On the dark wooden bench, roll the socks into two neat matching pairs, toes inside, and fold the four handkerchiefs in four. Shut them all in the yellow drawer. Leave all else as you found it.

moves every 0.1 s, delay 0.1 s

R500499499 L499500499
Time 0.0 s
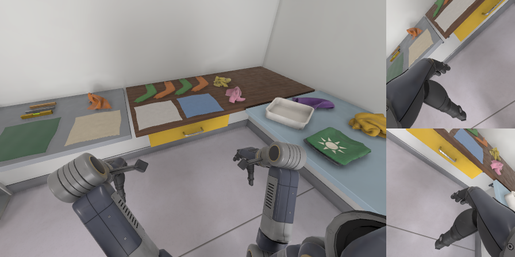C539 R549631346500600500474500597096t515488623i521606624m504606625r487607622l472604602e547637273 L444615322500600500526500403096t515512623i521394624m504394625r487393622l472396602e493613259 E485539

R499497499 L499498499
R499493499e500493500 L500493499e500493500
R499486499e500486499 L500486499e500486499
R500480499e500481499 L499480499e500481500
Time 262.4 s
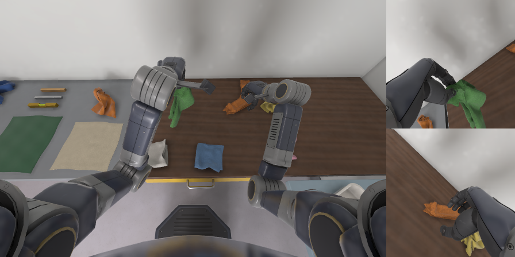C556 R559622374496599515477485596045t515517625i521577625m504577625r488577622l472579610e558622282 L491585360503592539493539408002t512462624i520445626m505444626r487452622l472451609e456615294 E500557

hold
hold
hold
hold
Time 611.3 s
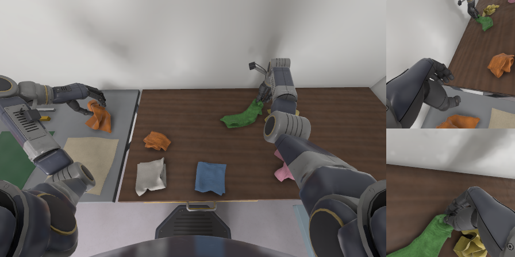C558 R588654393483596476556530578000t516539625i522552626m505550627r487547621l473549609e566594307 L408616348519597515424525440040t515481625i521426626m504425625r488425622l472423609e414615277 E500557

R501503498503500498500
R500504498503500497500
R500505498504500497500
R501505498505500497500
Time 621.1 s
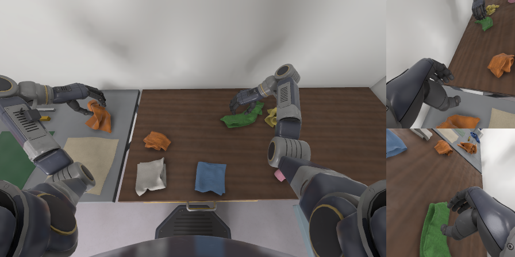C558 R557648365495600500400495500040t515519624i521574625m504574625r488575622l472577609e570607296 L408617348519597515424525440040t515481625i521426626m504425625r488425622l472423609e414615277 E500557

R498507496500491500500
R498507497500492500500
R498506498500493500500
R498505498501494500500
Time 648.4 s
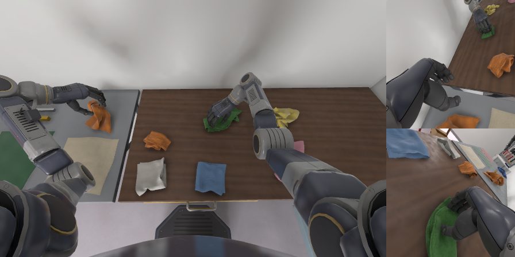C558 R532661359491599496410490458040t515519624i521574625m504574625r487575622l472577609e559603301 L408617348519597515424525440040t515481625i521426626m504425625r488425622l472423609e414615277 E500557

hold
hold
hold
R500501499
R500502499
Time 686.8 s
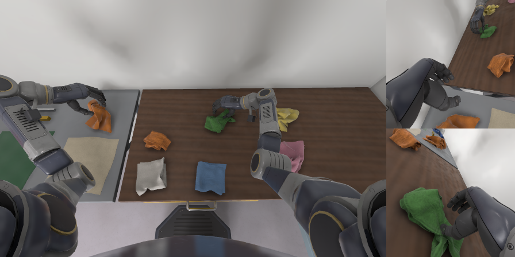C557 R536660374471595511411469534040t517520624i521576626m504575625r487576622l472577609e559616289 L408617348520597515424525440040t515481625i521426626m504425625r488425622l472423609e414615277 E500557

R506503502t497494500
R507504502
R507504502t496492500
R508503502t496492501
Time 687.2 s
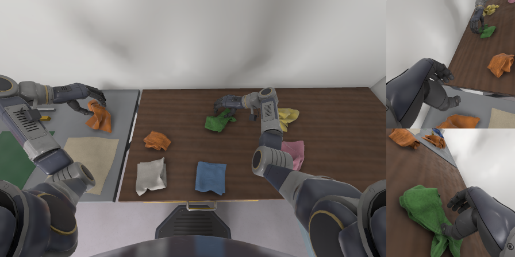C557 R538661376471595511411469534039t516521624i521576626m504575625r487576622l472577609e560614291 L408617348520597515424525440040t515481625i521426626m504425625r488425622l472423609e414615277 E500557

R508503503t496491501
R508503503
R508504503t497491501
R508504502
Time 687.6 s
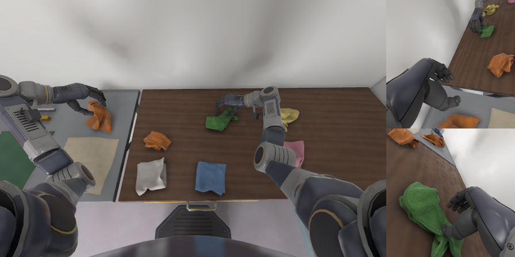C557 R541661377471595511411469534041t515520624i521576626m504575625r487576622l472577609e562612293 L408617348520597515424525440040t515481625i521426626m504425625r488425622l472423609e414615277 E500557

R508504502
R507504502t498491500
R506504502
R506504501
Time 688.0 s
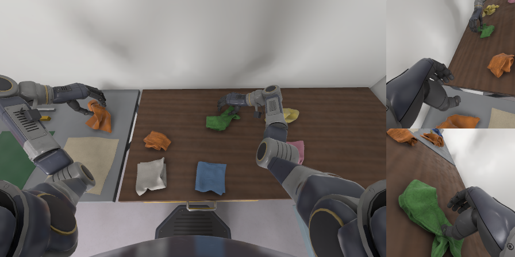C557 R543660379471595511411469534042t514518624i521576626m504575625r487576622l472577609e563610295 L408617348520597515424525440040t515481625i521426626m504425625r488425622l472423609e415615277 E500557

R506504500
R505504500
R504504500
Rt499491501
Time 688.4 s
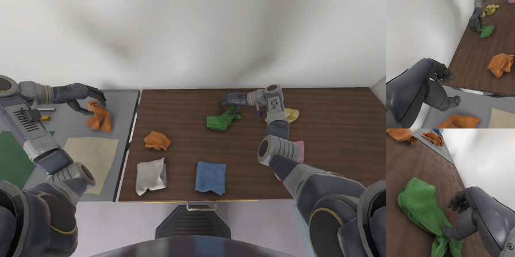C557 R545660380471595511411469534042t514518624i521576626m504575625r487576622l472577609e564608296 L408617348520597515424525440040t515481625i521426626m504425625r488425622l472423609e414615277 E500557

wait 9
Rt499492501
hold
hold
hold
Rt498492500
hold
R502503498t499500499i500498499r500494500l500495500
R502500498t500507499i500495499m500499500
R501497498t500502500i500498500m500500501r500497500l500497500
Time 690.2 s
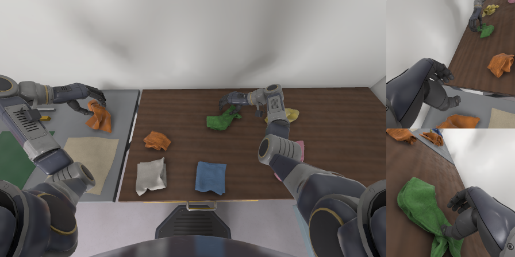C557 R545660380472595511411469534040t515520624i521574625m504575625r487573622l472575609e564608296 L408617348520597515424525440040t515481625i521426626m504425625r488425622l472423609e414615277 E500557

R500493498t501507499i500496500m500498500r500498500l501498500
R500491498t500497500i500502500m500499500r500504500l501503500
R500490498i500502500l500504500
R501490499
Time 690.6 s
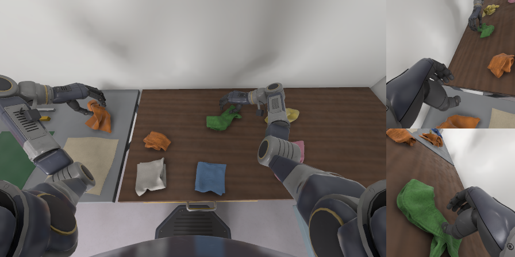C558 R545658379471595511411469534035t515523624i521572625m504574625r487572622l473574609e564609295 L408616348519597515424525440040t515481625i521426626m504425625r488425622l472423609e414615277 E500557

R501491499
R500492499500499500500
R499495498500497499500
R497497496500495497500
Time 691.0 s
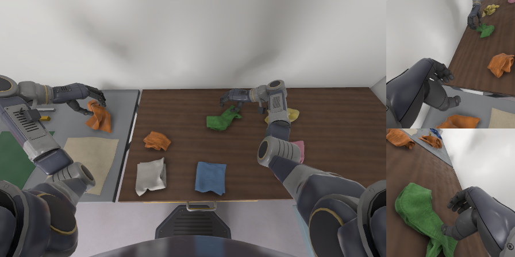C558 R545654379471595511411469533039t515520624i521574625m504574625r487575622l472576609e564609296 L408616348519597515424525440040t515481625i521426626m504425625r488425622l472423609e414615277 E500557

R494498491499492496500
R489497486499490496500
R485497481499490495500
R482498478499489494500
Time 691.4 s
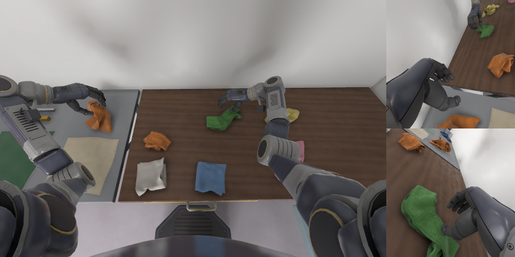C558 R541653375476597507406475522039t515520624i521574625m504574625r487575622l472577609e562610295 L408616348519597515424525440040t515481625i521426626m504425625r488425622l472423609e414615277 E500557

R481499476499488494500
R481499476499488495500
R483499478499488495500
R487499484499489495500
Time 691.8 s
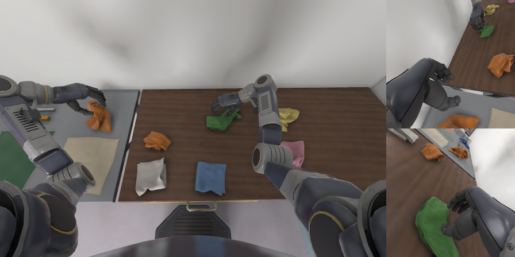C558 R533653365484599502401484505039t515520624i521574625m504574625r487575622l472577609e559613291 L408617348519597515424525440040t515481625i521426626m504425625r488425622l472423609e414615277 E500557

R493500490499491496500
R497500495499494497500
R499502498
R501505499
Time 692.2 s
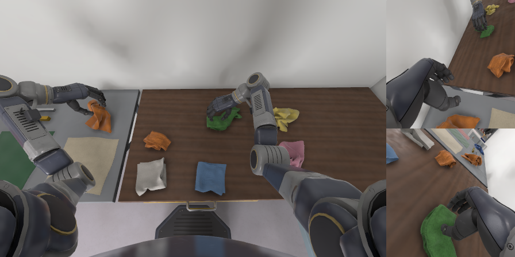C558 R530653361490600499401490493039t515520624i521574625m504574625r487575622l472577609e558613292 L408617348519597515424525440040t515481625i521426626m504425625r488425622l472423609e414615277 E500557

R501507499
R501507499
R501507499
R501507499
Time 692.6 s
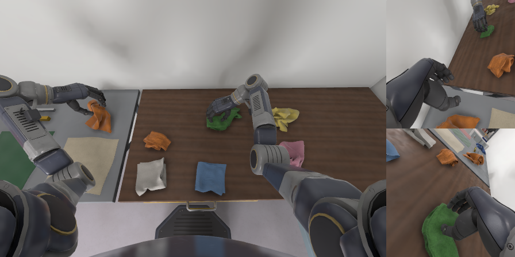C558 R530656361490599499401490493039t515520624i521574625m504574625r487575622l472577609e558613292 L408616348519597515424525440040t515481625i521426626m504425625r488425622l472423609e414615277 E500557

R500507499
R500507499
R501506498
R501505499
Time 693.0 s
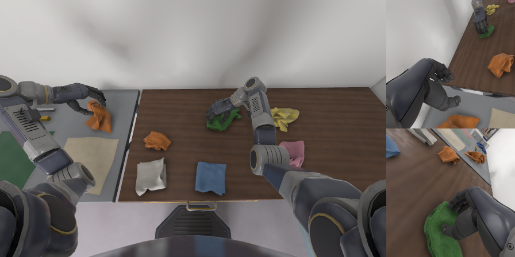C558 R530660361490599499401490493039t515520624i521574625m504574625r487575622l472577609e558613292 L408617348519597515424525440040t515481625i521426626m504425625r488425622l472423609e414615277 E500557

R501505499
R500504499
hold
hold
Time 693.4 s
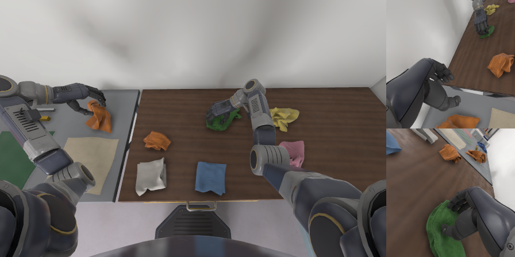C558 R530662361490599499401490493039t515520624i521574625m504574625r487575622l472577609e558613292 L408617348519597515424525440040t515481625i521426626m504425625r488425622l472423609e414615277 E500557

Rt500500501
R501502499
R501503499
hold
R500504499
hold
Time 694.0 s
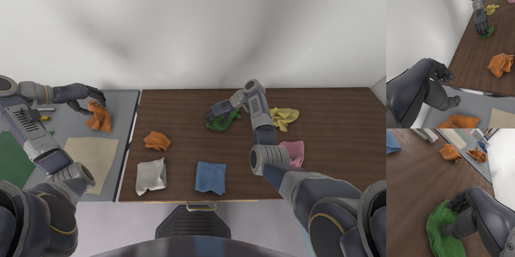C557 R530662362491600499401490493038t516520625i521574625m504574625r487575622l472577609e558613293 L408617348519597515424525440040t515481625i521426626m504425625r488425622l472423609e414615277 E500557

R500504498t499499500
hold
hold
Rt499499500
hold
R501505498t498499500
hold
hold
R500504499t498498500
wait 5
Rt498499501
hold
hold
hold
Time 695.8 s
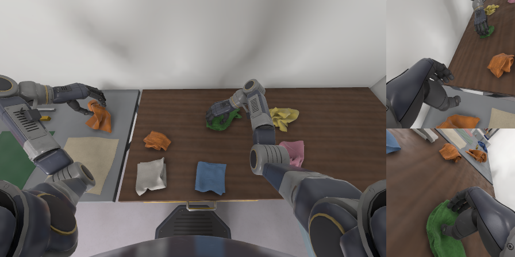C557 R530662362491600499401491493039t515520624i521574625m504574625r487574622l472576609e558613293 L408617348519597515424525440040t515481625i521426626m504425625r488425622l472423609e414615278 E500557

Rt498498500
hold
Rt498501500i500499500m500498500r500498500l500498500
Rt499504500i500496500m500495500r500495500l500495500
Rr500495500l500495500
Rt500505500i500496500m500495500r500495500l500495500
Ri500496500m500495500r500495500l500495500
Rt500505500i500496500m500495500r500495500l500495500
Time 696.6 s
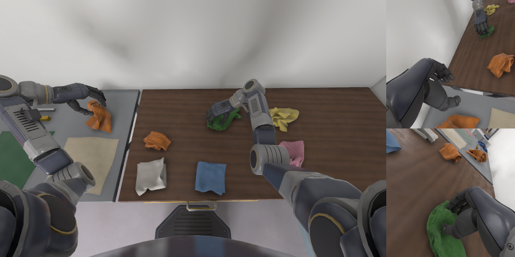C557 R530662362491600499401491493031t516523624i521569625m504568625r487568622l472570609e558613293 L408616348519597515424525440040t515481625i521426626m504425625r488425622l472423609e414615277 E500557

Ri500496500m500495500r500495500l500495500
Rt499505500i500496500m500495500r500495500l501495500
R500505497t499505500i500495500m500495500r500495500l501495500
Rt500506500i500495500m500494500r500494500l500495500
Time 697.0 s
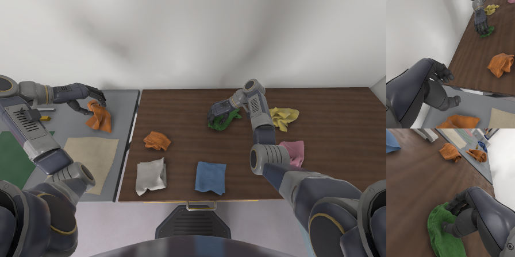C557 R530662362491600499401491493022t515526625i521564625m504562626r487562622l472564609e558613293 L408616348519597515424525440040t515481625i521426626m504425625r488425622l472423609e414615277 E500557

Rt500506500i500495500m500494500r500494500l500495500
R500504498t500506500i500495500m500494500r500494500l500495500
Rt500507500i500495500m500494500r500494500l500495500
R500505498t500501499i500494500m500493499r500494500l500495500
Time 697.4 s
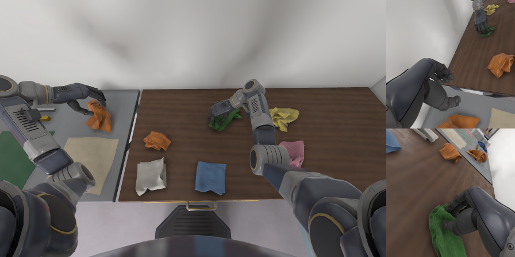C557 R530662362491600499401490493012t515530625i521559626m504556626r487555622l472557609e558613293 L408617348519597515424525440040t515481625i521426626m504425625r488425622l472423609e414615277 E500557

Ri500494500m500493499r500494499l500495500
Ri500493499m500492499r500495499l500495500
R501504498i500492499m500498499l500496500
Ri500493498
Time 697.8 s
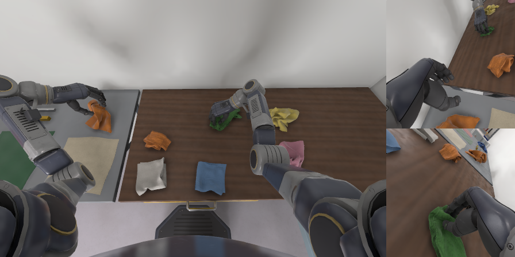C557 R530662362490600499401490493009t515528624i521553626m504551627r487548622l472551609e558613293 L408617348520597515424525440040t515481625i521426626m504425625r488425622l472423609e414615277 E500557

R502505498t501514497i499493497m501495497
Rt503528491i498487494m501490496
Rt505540481i498480489m501486493
Rt506541480i498479489m501486493
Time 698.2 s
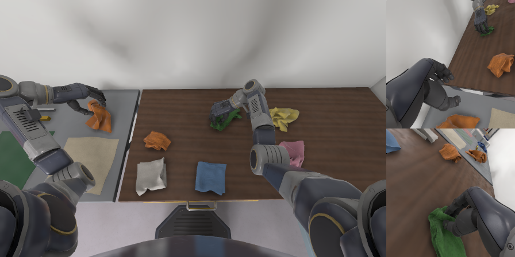C557 R530662362490600499401490493005t514531624i520550625m504551626r487548622l472549609e558613293 L408616348519597515424525440040t515481625i521426626m504425625r488425622l472423609e414615277 E500557

Rm501485492
R501505498i498478489
Rt506540480i497477489m502484492
Rt506541480
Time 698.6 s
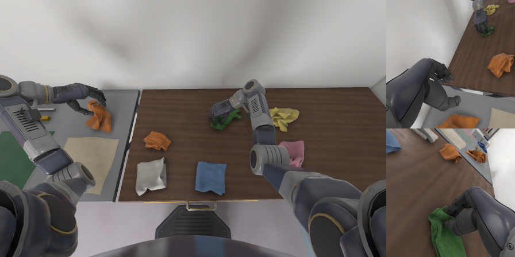C557 R530662362490599499401490493003t514532624i521550625m503551626r487548622l472549609e558613293 L408616348519597515424525440040t515481625i521426626m504425625r488425622l472423609e414615277 E500557

hold
Rt506542479i497477488
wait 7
R501504498
hold
R501505497
hold
hold
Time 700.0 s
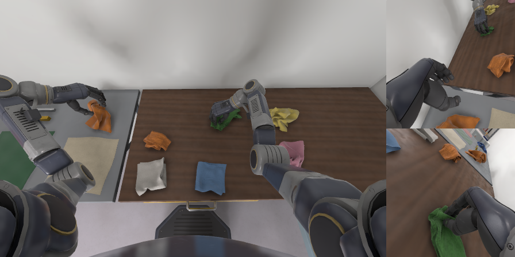C557 R530662362490599500401490493003t515532624i521550625m505551627r487548622l472549609e558613292 L408616348519597515424525440040t515481625i521426626m504425625r488425622l472423609e414615277 E500557

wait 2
R500504498500500498500
R500502498500500496500
R500501497500500495500
R500500498500500495500
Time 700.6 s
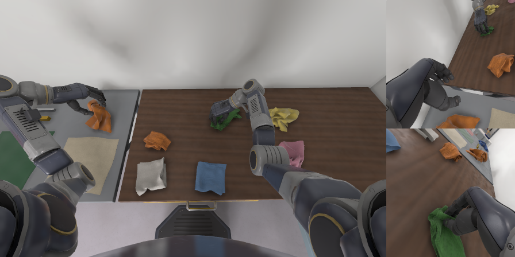C557 R530662362494600500400494493003t515532624i521550625m505551627r487548622l472549609e557614292 L408617348519597515424525440040t515481625i521426626m504425625r488425622l472423609e414615277 E500557

R499498498500499494500
R499496498500500493500
R499495498501500493500
R499494498501500492500
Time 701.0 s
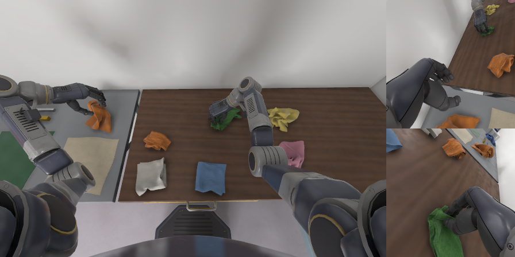C558 R530661361503600500400503493003t515533624i521550625m505551627r487548622l472549609e556614291 L408616348519597515424525440040t515481625i521426626m504425625r488425622l472423609e414615277 E500557

R498494499500500491500
R498494499500500490500
R498494499501500489500
R498494499501500489500
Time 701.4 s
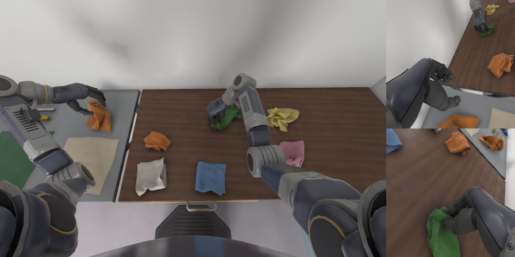C558 R529659361517599501402517493003t515533624i521550625m505551627r487548621l472549609e555613292 L408616348519597515424525440040t515481625i521426626m504425625r488425622l472423609e414615277 E500557

R498495499501500488500
R498496499501500488500
R498496498501500488500
R498497498501500487500
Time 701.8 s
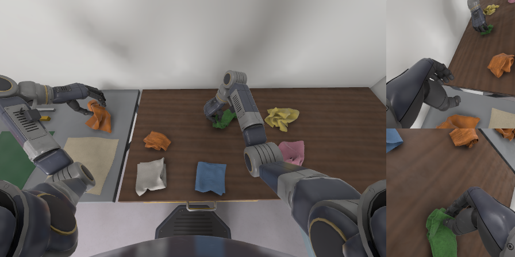C558 R529657361535594502406535493002t515533624i521550625m505551627r487548621l472549609e553612293 L408617348519597515424525440040t515481625i521426626m504425625r488425622l472423609e414615277 E500557

R497497499502499487500
R498497499502500487500
R498497499501500488500
R498498499501500489500
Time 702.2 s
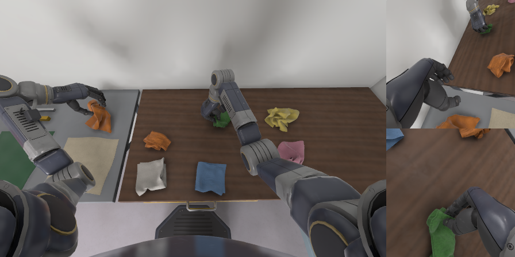C558 R528655361553585504415553494002t515533624i521550625m505551627r487547621l472549609e550610295 L408617348519597515424525440040t515481625i521426626m504425625r488425622l472423609e414615277 E500557

R498499498501500489500
R499499498501500490500
R499499499501500491500
R500499499500500492500
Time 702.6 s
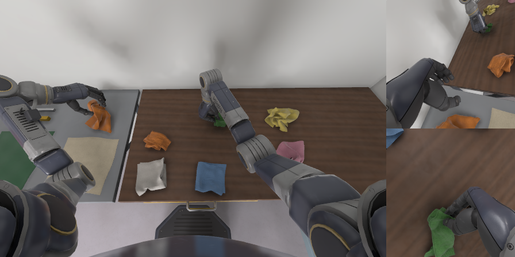C558 R528654361565575505425566495002t515533624i521550625m505551627r487547621l472549609e547609297 L408617348519597515424525440040t515481625i521426626m504425625r488425622l472423609e414615277 E500557

R500499499500500492500
R500499499501500493500
R499500498501500494500
R500500498501500495500
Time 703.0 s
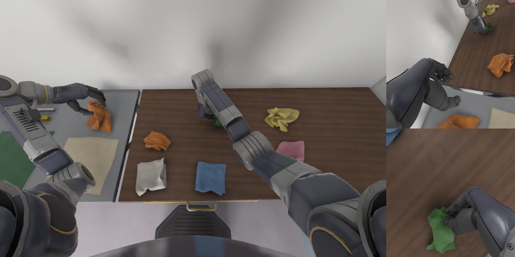C558 R528654361574567505433574495002t515533624i521550625m505551627r487547621l472549609e545607298 L408617348519597515424525440040t515481625i521426626m504425625r488425622l472423609e415615277 E500557

R500500499501500496500
R500500499500500496500
hold
hold
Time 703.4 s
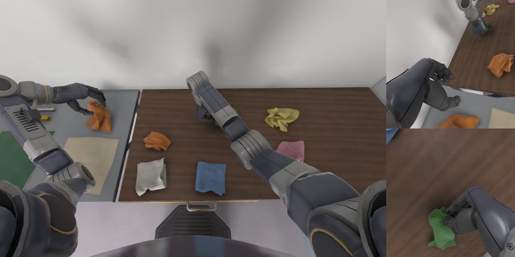C558 R528654361578562505438578495002t515533624i521550625m505551627r487547621l472549609e543606299 L408617348519597515424525440040t515481625i521426626m504425625r488425622l472423609e415615277 E500557

hold
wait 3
R501499499500500498500
R500499499501500496500
R500500499501500494500
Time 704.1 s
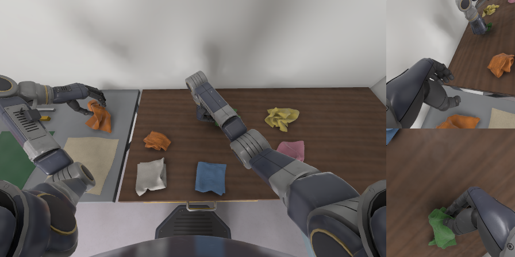C558 R528654361579561505439579495002t515533624i521550625m505551627r487547621l472549609e543606299 L408617348519597515424525440040t515481625i521426626m504425625r488425622l472423609e415615277 E500557

R500500499501500494500
R500499499501499493500
R500499499501499492500
R500499499501500490500
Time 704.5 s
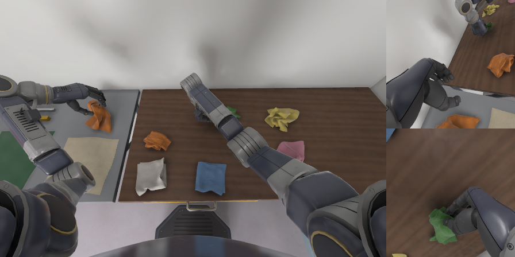C558 R527654361585552506448585496002t516533624i521550625m505551627r487547621l472549609e540604300 L408617348519597515424525440040t515481625i521426626m504425625r488425622l472423609e415615277 E500557

R499500499501500489500
R499499499501500489500
R499500499501500489500
R499500499501500489500
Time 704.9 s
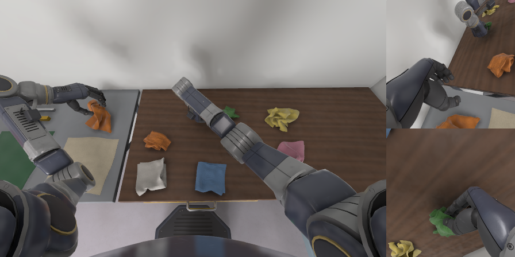C558 R527653361592538507462593497002t516533624i521550625m505551627r487547621l472549609e533599301 L408617348519597515424525440040t515481625i521426626m504425625r488425622l472423609e415615277 E500557

R499500498501500489500
R500499499501499490500
R501499498501499492500
R501499497501500495500
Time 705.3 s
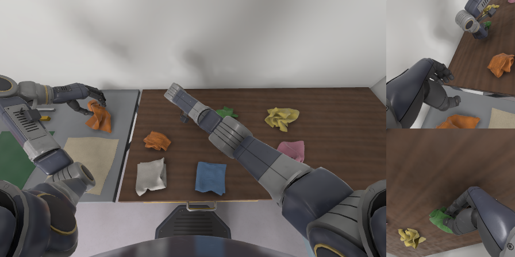C558 R527653361597522508478598498002t516533624i521550625m505551627r487547621l472549609e523592302 L408617348519597515424525440040t515481625i521426626m504425625r488425622l472423609e415615277 E500557

hold
R502498497501500499500
hold
hold
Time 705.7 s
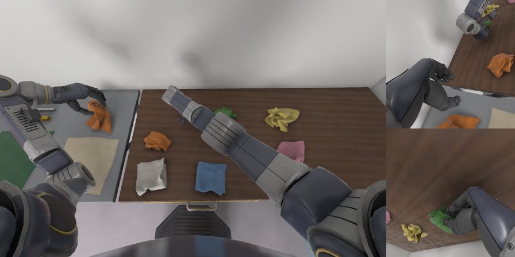C558 R527653361598518508482598499002t516533624i521550625m505551627r487547621l472549609e522591302 L409617348520597515424525440040t515481625i521426626m504425625r488425622l472423609e415615277 E500557

hold
hold
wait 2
R502498497
hold
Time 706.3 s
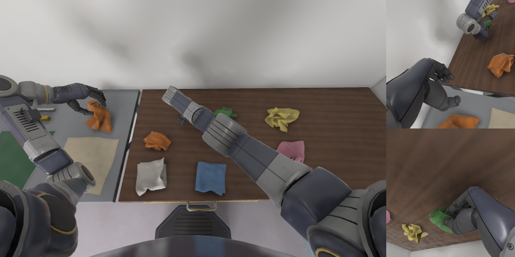C558 R527653361598518507482598499002t516533624i521550625m505551627r487547621l472549609e523592302 L408617348520597515424525440040t515481625i521426626m504425625r488425622l472423609e415615277 E500557

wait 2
R502499498
hold
R501499497500500499500
R500500497
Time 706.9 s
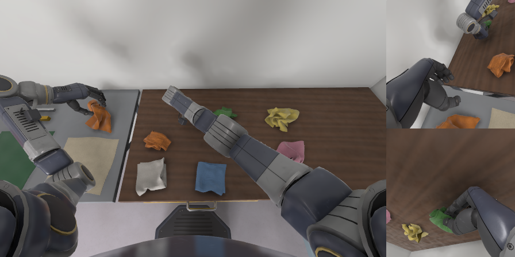C558 R527652361598518507482598499002t516533624i521550625m505551627r487547621l472549609e522592302 L408617348520597515424525440040t515481625i521426626m504425625r488425622l472423609e415615277 E500557

hold
hold
hold
R502499497500499500500
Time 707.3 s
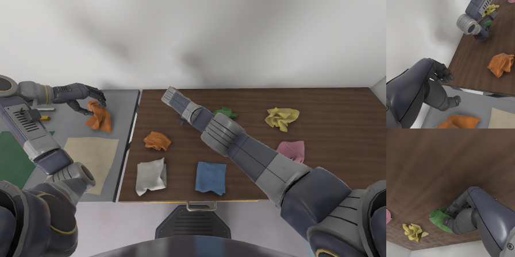C558 R526653361598517507483598499002t516533624i521550625m505551627r487547621l472549609e521590302 L408617348520597515424525440040t515481625i521426626m504425625r488425622l472423609e415615277 E500557

R502499496
R502499495500499500500
R500499494
R500500493500498500500
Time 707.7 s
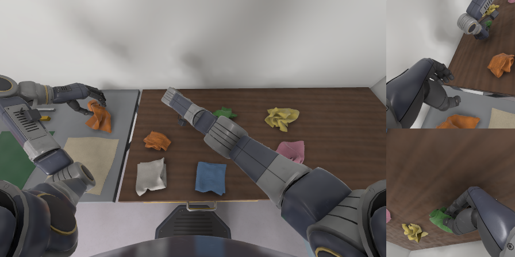C558 R526653360598518509482598499002t516533624i521550625m505551627r487547621l472549609e524595301 L408617348519597515424525440040t515481625i521426626m504425625r488425622l472423609e415615277 E500557

R500500493
R500500493500498500500
R499500494500498500500
R499501494500498500500
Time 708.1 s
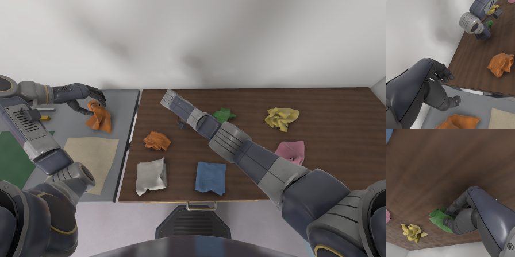C558 R525653358598518512482598498002t516533624i521550625m505551627r487547621l472549609e528599299 L408617348520597515424525440040t515481625i521426626m504425625r488425622l472423609e415615277 E500557

R499500494500498500500
R499501493500498501500
R498501494500498501500
R497501495500499502500
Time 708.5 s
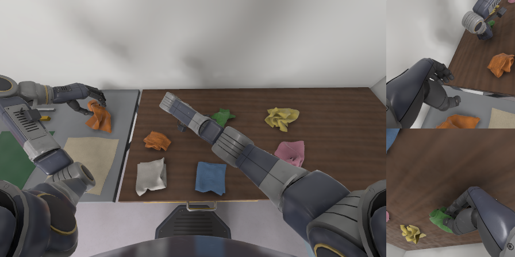C558 R524654356597519515481598497002t516533624i521550625m505551627r487547621l472549609e530603297 L408617348520597515424525440040t515481625i521426626m504425625r488425622l472423609e415615277 E500557

R497500495500500503500
R497500495499500503500
R497501496499500502500
R497501496500500502500
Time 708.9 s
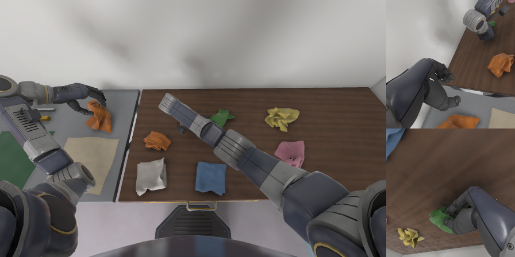C558 R522655354596523515477597496002t516533624i521550625m505551627r487547621l472549609e531604297 L408617348520597515424525440040t515481625i521426626m504425625r488425622l472423609e415615277 E500557

R497501496500500503500
R497501496500500503500
R497501497500500503500
R496501497499500503500
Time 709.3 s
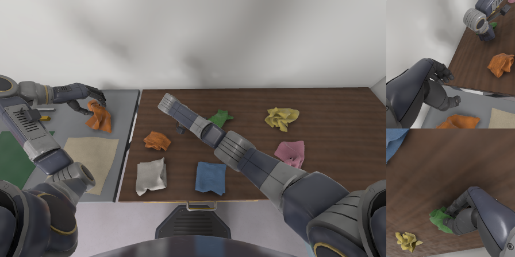C558 R520656353595527515474596496002t516533624i521550625m505551627r487547621l472549609e531605296 L408617348520597515424525440040t515481625i521426626m504425625r488425622l472423609e415615277 E500557

R496501497499500503500
R496500497500500503500
R497501496500500503500
R497501496500500503500i497476488
